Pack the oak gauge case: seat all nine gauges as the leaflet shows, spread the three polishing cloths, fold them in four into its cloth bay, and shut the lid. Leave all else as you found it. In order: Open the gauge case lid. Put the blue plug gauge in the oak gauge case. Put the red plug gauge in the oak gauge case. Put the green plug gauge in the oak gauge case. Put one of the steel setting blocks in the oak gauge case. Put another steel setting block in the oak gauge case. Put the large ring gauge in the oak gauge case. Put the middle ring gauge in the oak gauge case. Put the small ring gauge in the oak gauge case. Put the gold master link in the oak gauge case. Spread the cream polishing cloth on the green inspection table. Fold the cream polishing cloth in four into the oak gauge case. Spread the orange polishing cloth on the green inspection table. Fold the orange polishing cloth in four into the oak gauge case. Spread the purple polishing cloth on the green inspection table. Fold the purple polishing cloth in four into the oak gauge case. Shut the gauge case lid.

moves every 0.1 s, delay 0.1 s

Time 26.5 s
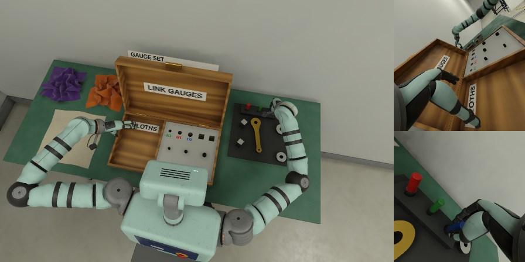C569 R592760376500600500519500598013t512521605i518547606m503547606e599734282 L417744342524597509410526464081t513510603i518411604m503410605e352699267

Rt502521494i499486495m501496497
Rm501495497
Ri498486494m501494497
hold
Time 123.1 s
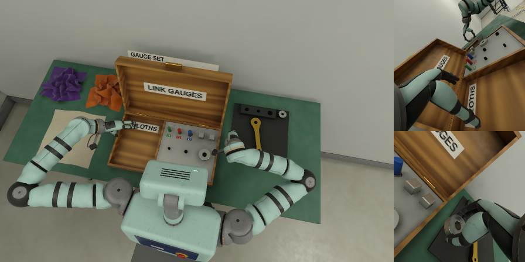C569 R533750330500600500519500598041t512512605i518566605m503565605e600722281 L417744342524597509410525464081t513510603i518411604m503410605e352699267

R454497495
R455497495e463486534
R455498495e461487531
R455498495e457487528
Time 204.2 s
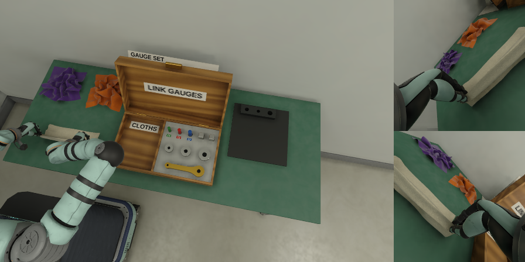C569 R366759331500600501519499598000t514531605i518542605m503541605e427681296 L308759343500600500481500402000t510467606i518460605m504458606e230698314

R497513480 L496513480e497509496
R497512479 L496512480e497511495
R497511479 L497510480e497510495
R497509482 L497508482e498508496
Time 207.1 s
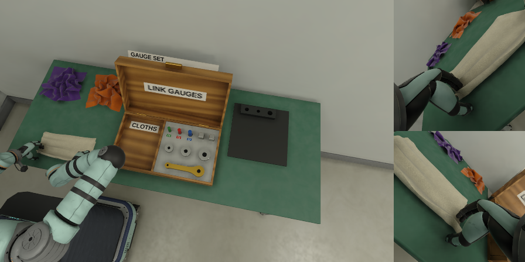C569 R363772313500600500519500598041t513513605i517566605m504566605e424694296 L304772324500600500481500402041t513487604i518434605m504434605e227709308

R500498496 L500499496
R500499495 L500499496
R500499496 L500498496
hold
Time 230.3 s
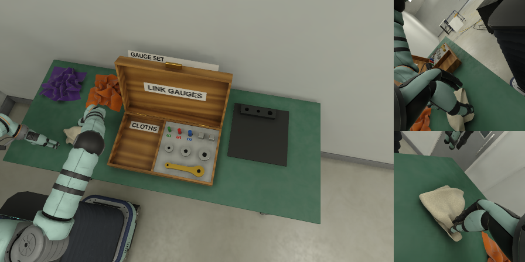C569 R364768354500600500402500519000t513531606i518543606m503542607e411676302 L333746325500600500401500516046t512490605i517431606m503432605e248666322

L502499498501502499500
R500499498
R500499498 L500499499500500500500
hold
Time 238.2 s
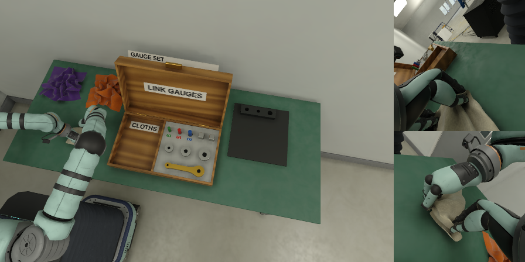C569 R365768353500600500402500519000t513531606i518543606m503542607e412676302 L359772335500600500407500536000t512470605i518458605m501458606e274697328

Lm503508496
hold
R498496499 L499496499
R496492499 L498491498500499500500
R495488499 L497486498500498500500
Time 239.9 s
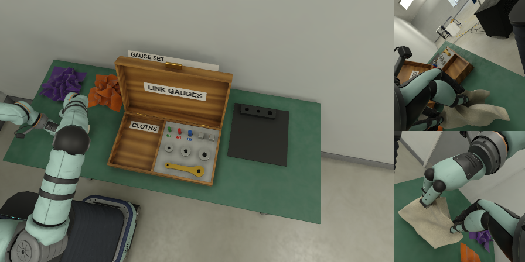C569 R359737352500600500402500519000t513531606i518543606m503542607e410652297 L354738333501600500403501523000t512470605i517458605m505458607e264669327

R497480498 L498479497500498501500e498489497
R499488498 L499487498499499500500e498494498
R499492499 L499491499e499497499
R499496499 L499496499
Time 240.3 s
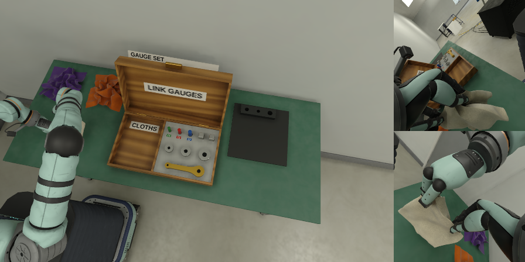C569 R357728352500600500402500519000t513531606i518543606m503542607e409646294 L353729332500600500402500520000t512470605i517458605m505458607e263662325

R500497499 L500497498
hold
hold
hold
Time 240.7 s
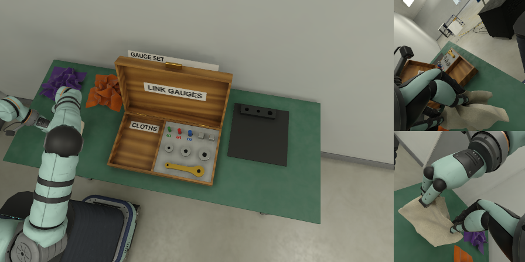C569 R357728352500600500402500519000t513531606i518543606m503542607e409646294 L353728332500600500402500520000t512470605i517458605m505458607e263662325

hold
hold
L499499499501499500500
hold
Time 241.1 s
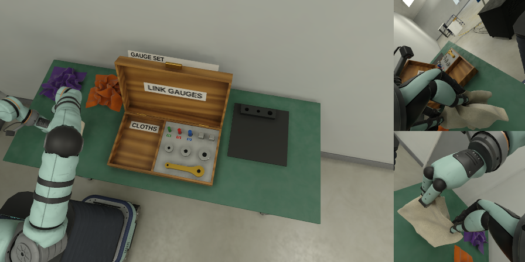C569 R357728352500600500402500519000t513531606i518543606m503542607e409646294 L353728332500600500402500520000t512470605i517458605m505458607e263662325

L500498499500500500500
hold
hold
hold
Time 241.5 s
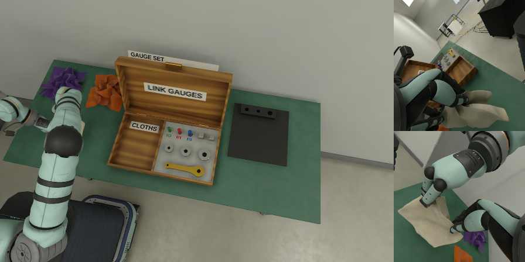C569 R357728352500600500402500519000t513531606i518543606m503542607e409646294 L353728332500600500402500520000t512470605i517458605m505458607e262661325

hold
hold
hold
hold
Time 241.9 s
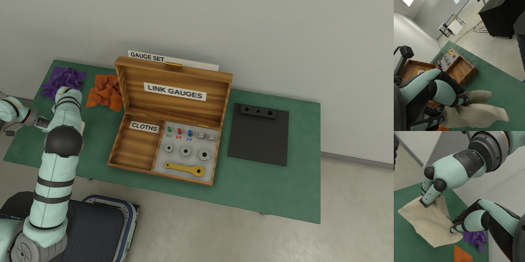C569 R357728352500600500402500519000t513531606i518543606m503542607e409646294 L353728332500600500402500520000t512470605i517458605m505458607e262661325

hold
hold
B500498500
B500489500
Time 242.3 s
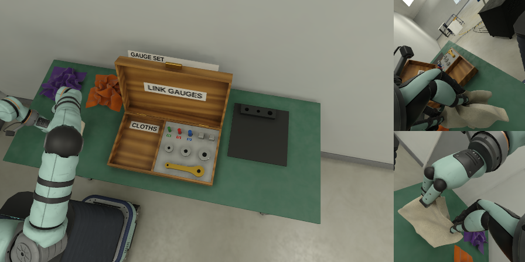C569 R357728352500600500402500519000t513531606i518543606m503542607e409646294 L353728332500600500402500520000t512470605i517458605m505458607e262661325

B500476500
B501464500
B501454499
B501445499
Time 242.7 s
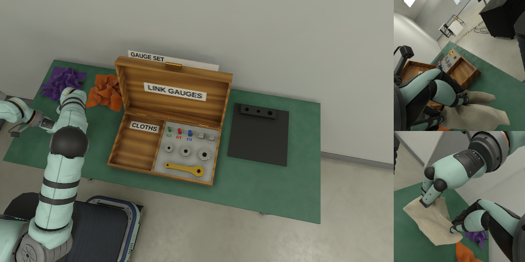C569 R365728350500600500402500519000t513531606i518543606m503542607e419646292 L361728330501600500402501519000t512470605i517458605m505458607e273661324

B501440499
B501438499
B501440499
B501444499
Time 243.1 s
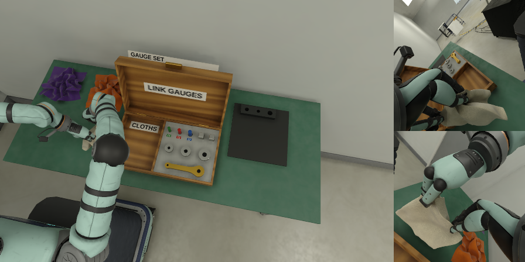C569 R393728345499600500402499520000t513531606i518543606m503542607e444646288 L388728326500600500402500520000t512470605i517458605m505458607e297661319

B501450499
B501460500
B501472500
B500485500
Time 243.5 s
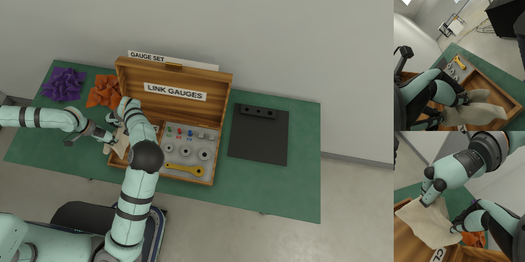C569 R415728341499600500402499520000t513531606i518543606m503542607e465646284 L411728321500600500402500520000t512470605i517458605m505458607e319661315

hold
hold
hold
hold
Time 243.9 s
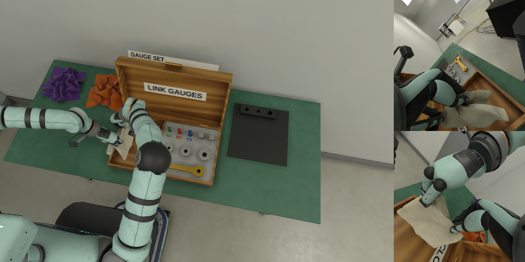C569 R417728341500600500402500520000t513531606i518543606m503542607e468646283 L413728321500600500402500520000t512470605i517458605m505458607e322662315

hold
hold
hold
hold
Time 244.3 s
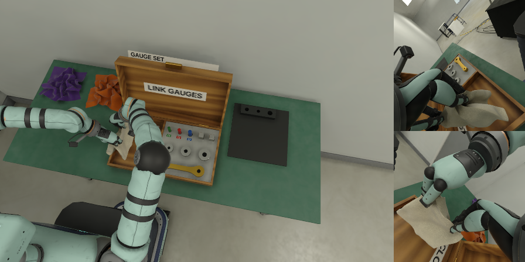C569 R418728341500600500402500520000t513531606i518543606m503542607e469646283 L414728321500600500402500520000t512470605i517458605m505458607e323661315

hold
hold
hold
hold
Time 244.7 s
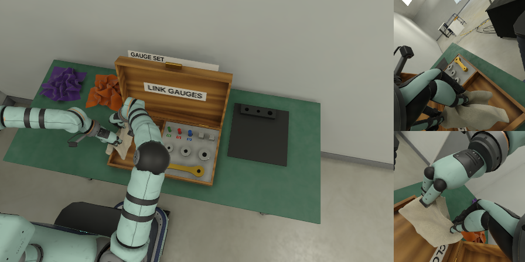C569 R417728341500600500402500520000t513531606i518543606m503542607e469646283 L413728321500600500402500520000t512470605i517458605m505458607e323661315

hold
hold
R498501499 L498501499
R495504499 L495504499
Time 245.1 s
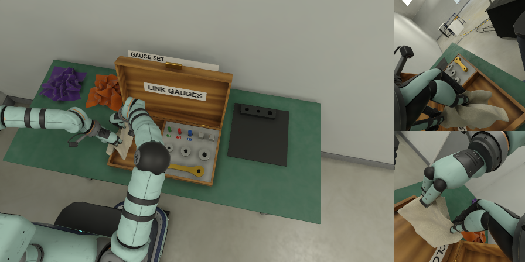C569 R418728341500600500402500520000t513531606i518543606m503542607e469646283 L413728321500600500402500520000t512470605i517458605m505458607e323661315

R493507499 L493507498
R491509498 L491509499
R489511498 L489511499
R487513499 L487513498
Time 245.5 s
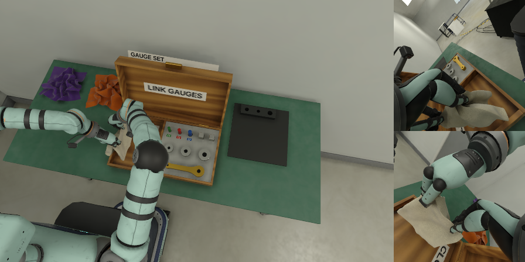C569 R415731341500600500402500520000t513531606i518543606m503542607e467648285 L411731321500600500402500520000t512470605i517458605m505458607e320663315

R486514499 L487515498
R488515499 L488516498
R493516499 L494516498
R499516498 L500516498
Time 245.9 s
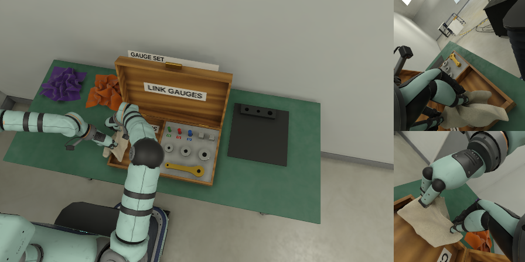C569 R409738341500600500402500520000t513531606i518543606m503542607e464652288 L405738321500600500402500520000t512470605i517458605m505458607e316667315

R508513496 L509512497
R515509496 L516509496e518502504
R519507495 L519506494e522502504
R521505495 L520505494
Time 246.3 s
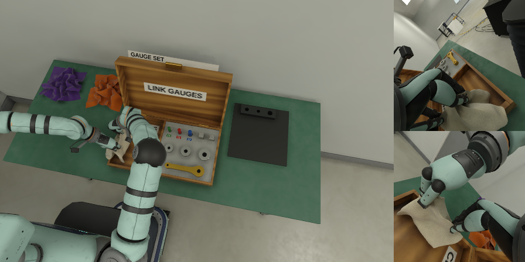C569 R412744340500600500402500520000t513531606i518543606m503542607e466656289 L408745320500600500402500520000t512470605i517458605m505458607e320670316

R520506495500500499500 L519507495
R518509495 L517509496
R516510495 L516509495500499500500
R516510496 L516510495
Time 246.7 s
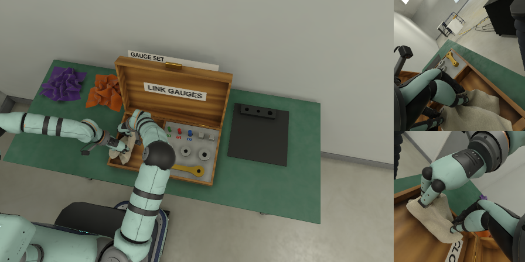C569 R420748338500600500402500520000t513531606i518543606m503542607e472658287 L416748318500600500402500520000t512470605i517458605m505458607e329672318

R517511496 L517511496
R517511496 L517511496
R516512495 L515511495
R515512495 L514512495
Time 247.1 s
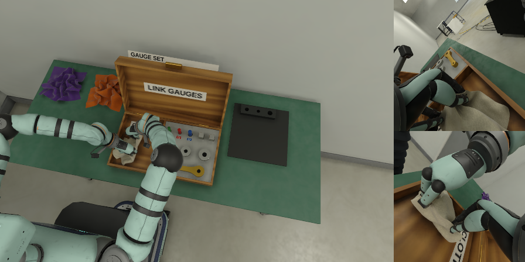C569 R428754337500600500402500520000t513531606i518543606m503542607e477662286 L424754317500600499402500519000t512470605i517458605m505458607e337676318

R514514496 L513514496
R513514497 L513514496e517511498
R513514497 L513514496
R513514496 L512514496
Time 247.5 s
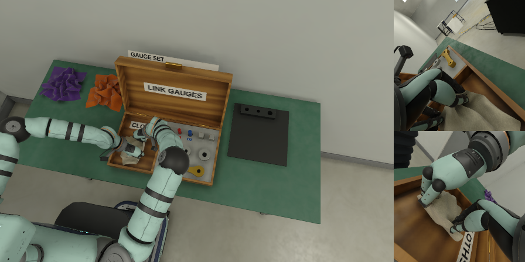C569 R434760336500600500402500520000t513531606i518543606m503542607e481667286 L430760316500600499402500519000t512470605i517458605m505458607e345681317

R510511496 L510511496
R507507497 L507507497
R504504498 L504504498
R502502499 L502502498
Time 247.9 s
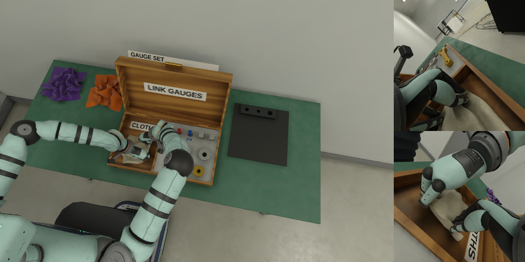C569 R439766335500600500402500520000t513531606i518543606m503542607e484671285 L435766315500600500402500519000t512470605i517458605m505458607e350685316

hold
hold
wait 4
L498498499
hold
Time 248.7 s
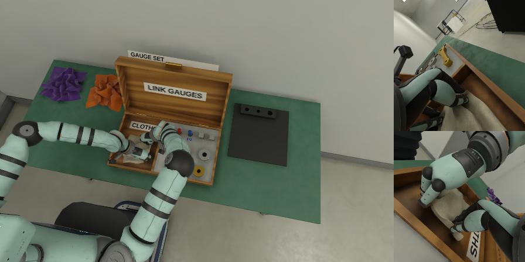C569 R440767335500600500402500520000t513531606i518543606m503542607e485672285 L436767314500600500402500519000t512470605i517458605m505458607e351686316

L499498499
hold
Rt504536484m501488493
Rt502526490i499487494m500494495 Lt502484494i500508497m499503497
Rt500505497i500502499m500508499 Lt501498498i501492501m499492499
Rt500490499i500513500m501511498 Lt500508499i501485500m499489498
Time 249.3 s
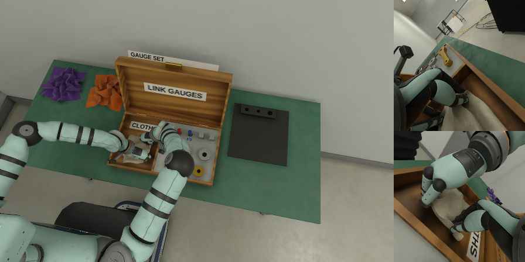C569 R440767335500600500402500520000t513532606i519543606m503543606e484672285 L436767315500600500402500519000t512470605i518458605m504457606e351686316

Rt500488498i499517500m501513499 Lt500510499i500485500m499486499
Rt500486498i499515499m501512499 Lt500511500i500485499m500489500
Rt500494499i499506499m500506500 Lt500505500i500494499m500494500
Ri499500500 Lm500498500
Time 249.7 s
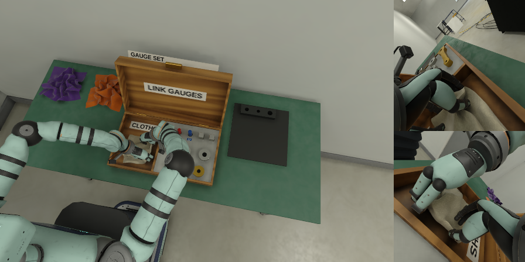C569 R440767335500600500402500520025t513521604i518559605m504557605e485672285 L436767315500600500402500519024t512479604i518442606m503443605e351686316

Ri500498501
hold
R500498499 L500499499
hold
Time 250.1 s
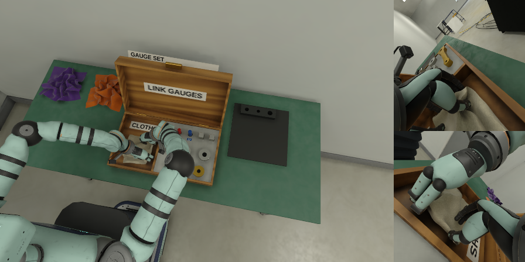C569 R440767335500600500402500520025t513520604i518558606m504558605e485672285 L436767315500600500402500519025t512480604i518442605m503442605e351686316

R501499498 L500498498
R501498498 L501497498
R501497499 L502497498
R501497499 L501497499
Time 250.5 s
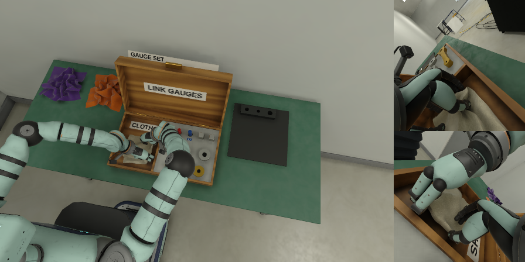C569 R441767334500600500402500520025t513520604i518558606m504558605e485672285 L437767314500600500402500519025t512480604i518442605m503442605e351686316

R502496498 L501496499
R502493498 L501494498
R501492499 L501492498
R500494499
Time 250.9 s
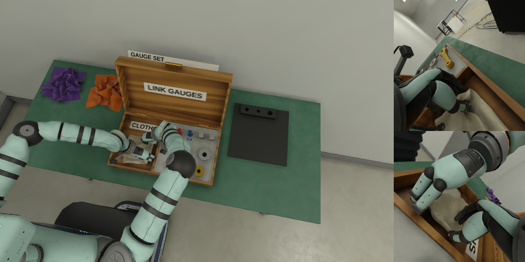C569 R442765334500600500402500520025t513520604i518557606m504558605e486671284 L438765314500600500402500519025t512480604i518442605m503442605e352685316

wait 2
L499498499
hold
L499499498e494514501
L499499498e487529501
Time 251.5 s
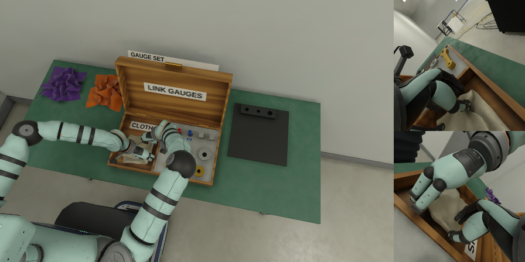C569 R442764334500600500402500520025t513521604i518557606m504558605e486670284 L438764314500600500402500519025t512480604i518442605m503442605e352685316

L499498499e485538499
Le486541496
Le489542493
R499497499t500497500i500503499m500503500 L499498499t500502500i500497500m500497500e492539491
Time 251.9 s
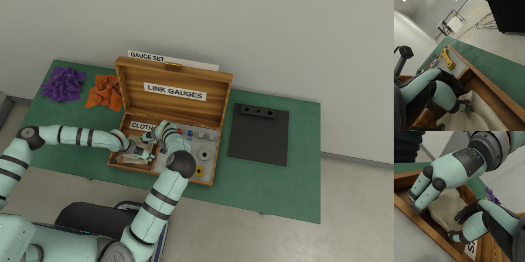C569 R442764334500600500402500520025t513521604i518557606m504558605e486670284 L438764314500600500402500519025t512480604i518442605m503442605e346699316

R499492499 L499492499e496521494
R499485499 L499485499t500502500i500498500
R500477498t500499500 L499477499
R500473498500501500500 L497473499501499500500
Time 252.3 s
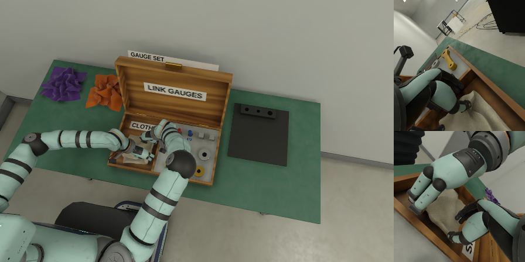C569 R442761334500600500402500520030t513518604i518560605m504561605e486667283 L438761314500600500402500519029t512481604i518439605m503440605e343708314

R499475497500506500500 L492475499500494500500
R500480495500511500500 L485481500500488500500
R500485494500514500500 L481485500500486500500
R501487494500516500500 L479487500500485499500
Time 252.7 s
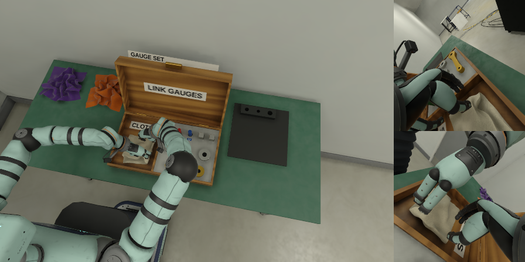C569 R442751333500600500404500528031t513518604i518560605m504561605e487658280 L434751314500600501400500510029t512481604i518439605m503439605e339701316

R501488494500516500500 L479488501500484500500
R501488494500516500500 L479488501499483500500
R501488494500516500500 L479489501499484500500
R501488494500516500500 L479489501500484500500
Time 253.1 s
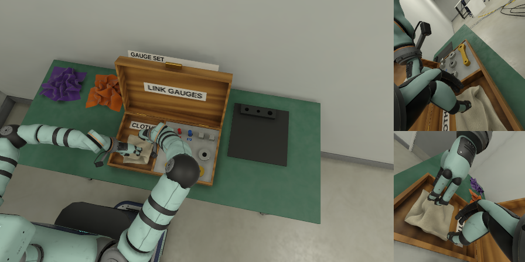C569 R443747331500600500414500551031t513518604i518560605m504561605e488651275 L425746315501600500401501485030t512482604i518439605m503439605e329696317

R501489493500516500500 L479489501500484501500
R500489493500516500500 L480489501500484501500
R498492492500516500500 L482492502500484500500
R497495491499516500500 L484495503500484500500
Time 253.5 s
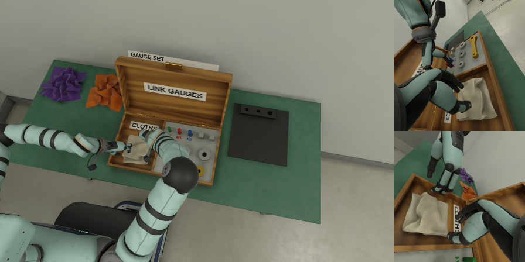C569 R444742329500600501429500571031t513518604i518560605m504561605e487644272 L416742316500600500408500461030t512482604i518439605m503439605e321692317

R496496490499516500500 L485496503500484500500
R496496490500516499500 L485496503500484500500
R496496490500516499500 L484497502500484501500
R496497490500516500500 L484497502500484501500
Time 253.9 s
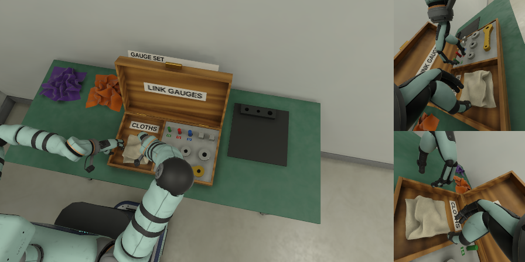C569 R442741325500600500449500586031t513518604i518560605m504561605e484639271 L410740318501600500420501440030t512482604i518439605m503439605e317691316

R496497490500516500500 L485497502500484500500
R497496490500516500500e497498500 L486496503500484500500
R497496490501516500500e501501500 L485496503500484501500
R497497490500516500500e501503502 L485497502500484501500
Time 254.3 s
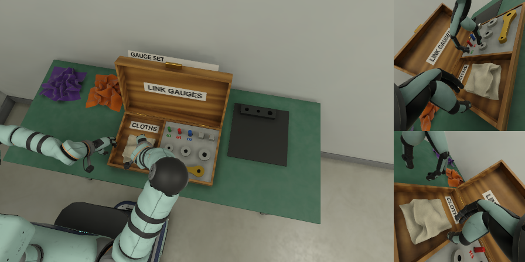C569 R441740321500600500472500596031t513518604i518560605m504561605e482636270 L403740319501600500437501422030t512482604i518439605m503439605e315688316

R496497490500516500500e500504503 L485497503500484500500
R496497489500516500500e499505504 L485496503500484500500
R496496490500516500500e499505504 L485496502500484501500
R496496491500515499500e498504505 L486496502500484501500
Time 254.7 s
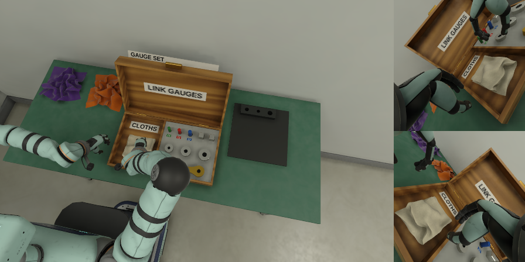C569 R440739317500600500497500600031t513518604i518560605m504561605e482638271 L396739321501600500458500409030t512482604i518439605m503439605e313685316

R497498491500512499500e498503505 L488497502500487500500
R498498493500509500500e498503504 L491497501500490500500
R498498496500506500500e500504503 L494498500500494501500
R499498497500504500500e502504502 L497499500500497501500
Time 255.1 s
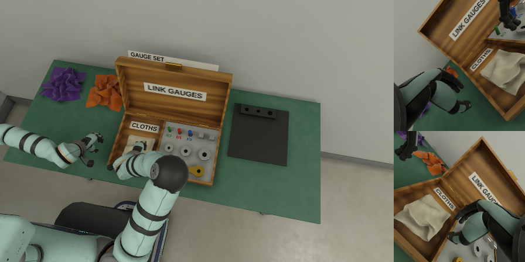C569 R439738313500600500516500599031t513518604i518560605m504561605e482639272 L391738322501600500478500402030t512482604i518439605m503439605e313682316

hold
hold
R499499499
hold
